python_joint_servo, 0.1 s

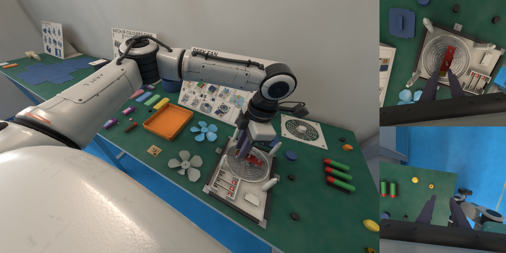R joints 132 80 -114 129 -73 100 -42, 315 -333 137, 0 0 -100, -100 -2 0, 40. L joints 97 16 -96 91 97 -86 -167, 450 20 60, 0 0 -100, -88 -48 0, 28. Torso joints 275. Base. Head 32 46. Camera 138 42 445, 59 37 -72, 53 -85 0
right.servo_j([2.299, 1.399, -1.981, 2.255, -1.280, 1.737, -0.735])
right.gripper.move(0.040)
left.servo_j([1.695, 0.271, -1.668, 1.585, 1.690, -1.502, -2.911])
left.gripper.move(0.028)
torso.move(0.275)
base.move(0.000, 0.000, 0.000)
head.move(0.553, 0.802)

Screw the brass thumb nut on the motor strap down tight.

right.servo_j([2.298, 1.400, -1.982, 2.256, -1.281, 1.736, -0.735])
left.servo_j([1.705, 0.270, -1.676, 1.587, 1.698, -1.497, -2.593])
